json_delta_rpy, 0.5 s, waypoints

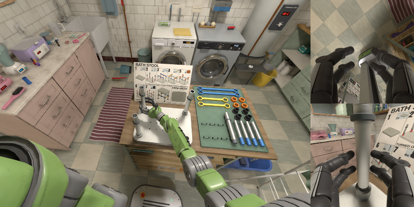R 632 167 122, 61 79 0, 79 -61 1, 32, tips 18 -23 146, 18 25 146, -18 25 146, -18 -22 146. L 162 590 156, 0 0 -100, 82 -58 0, 34, tips 18 25 147, 18 -25 147, -18 -25 147, -18 25 147. Base. Head 8 52. Camera 107 13 805, 61 8 -79, 14 -99 0

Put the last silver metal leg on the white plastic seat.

{"right": {"position": {"x": -21.2, "y": -28.5, "z": 8.4}, "rotation": {"roll": 0.0, "pitch": 0.1, "yaw": 0.5}, "grip": 0.27, "thumb": {"thumb_x": 0.0, "thumb_y": -2.0, "thumb_z": 0.0}, "index": {"index_x": 0.0, "index_y": 0.8, "index_z": 0.0}, "middle": {"middle_x": 0.0, "middle_y": 0.8, "middle_z": 0.0}, "ring": {"ring_x": 0.0, "ring_y": -3.0, "ring_z": 0.0}}, "left": {"position": {"x": 0.0, "y": 0.1, "z": 0.0}, "index": {"index_x": 0.0, "index_y": 0.1, "index_z": 0.1}, "middle": {"middle_x": 0.0, "middle_y": 0.1, "middle_z": 0.1}, "ring": {"ring_x": 0.0, "ring_y": 0.3, "ring_z": 0.1}}}
